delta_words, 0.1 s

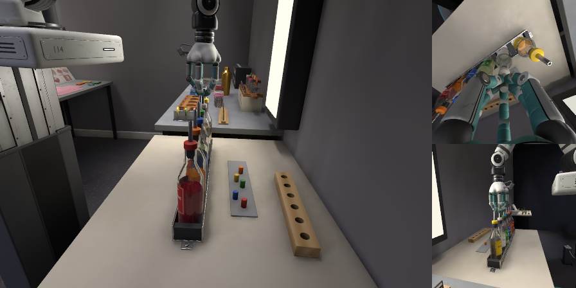R -37 138 768, 0 100 0, 100 0 1, 10, tips 0 -13 146, 12 -4 145, 8 11 146, -8 10 146, -12 -4 146. Base. Camera 401, 2 39 92, 100 -4 0

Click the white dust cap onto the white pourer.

R left 1 down 6 close 10t500511494i489504493m493488492r506487492l513505492 B500500500
